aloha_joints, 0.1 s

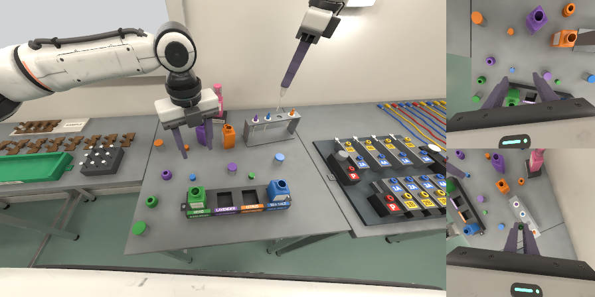R joints 116 20 -108 52 -62 92 -34, 602 -170 267, 6 12 -99, 90 -43 1, 13. L joints 96 29 -88 103 97 -94 -78, 429 92 141, -1 0 -100, 47 -88 0, 66. Torso joints 371. Base. Camera 147 3 485, 64 3 -77, 4 -100 0
[1.680, 0.508, -1.529, 1.792, 1.694, -1.641, -1.360, 0.52, 2.027, 0.355, -1.884, 0.912, -1.077, 1.607, -0.598, 0.10, 0.371, 0.000, 0.000, 0.000]

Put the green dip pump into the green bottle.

[1.685, 0.430, -1.561, 1.502, 1.673, -1.631, -1.364, 0.52, 2.108, 0.412, -1.906, 1.218, -1.035, 1.516, -0.308, 0.07, 0.371, 0.000, 0.000, 0.000]
